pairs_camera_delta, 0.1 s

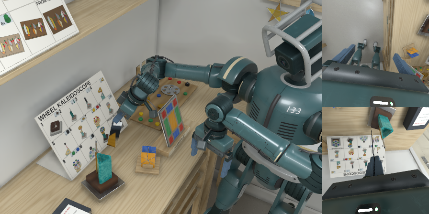R -159 43 1324, -56 59 59, -24 57 -79, 1. L 149 172 1135, -6 80 59, -69 -46 55, 110. Base. Camera 1145, 6 -80 -60

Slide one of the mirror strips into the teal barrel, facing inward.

R: position x=+4 y=+5 z=-6 grip=-1 | L: position x=+0 y=+0 z=+0 | base forward=+0 left=+0 turn_left=+0.0
